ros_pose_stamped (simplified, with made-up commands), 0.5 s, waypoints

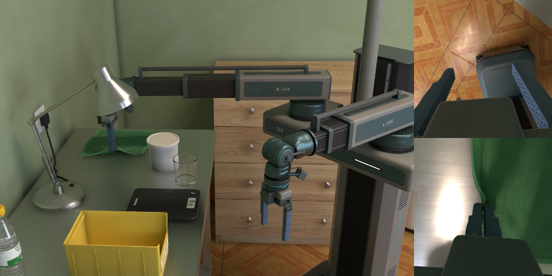R 585 -656 36, 0 1 -100, -72 -69 -1, 3. L 526 111 37, 0 0 -100, -13 -99 0, 80. Camera 1428 889 873, -59 -69 -42, -76 65 -2
right_pose: {position: {x: 0.5850, y: -0.6562, z: 0.0365}, orientation: {x: -0.920, y: 0.393, z: 0.001, w: 0.007}}
right_gripper: {position: 0.0027}
left_pose: {position: {x: 0.5261, y: 0.1109, z: 0.0372}, orientation: {x: 0.998, y: -0.065, z: 0.000, w: 0.001}}
left_gripper: {position: 0.0800}

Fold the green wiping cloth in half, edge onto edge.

right_pose: {position: {x: 0.5621, y: -0.6785, z: 0.0366}, orientation: {x: -0.920, y: 0.393, z: 0.002, w: 0.006}}
right_gripper: {position: 0.0000}
left_pose: {position: {x: 0.5261, y: 0.1110, z: 0.0371}, orientation: {x: 0.998, y: -0.065, z: 0.001, w: 0.001}}
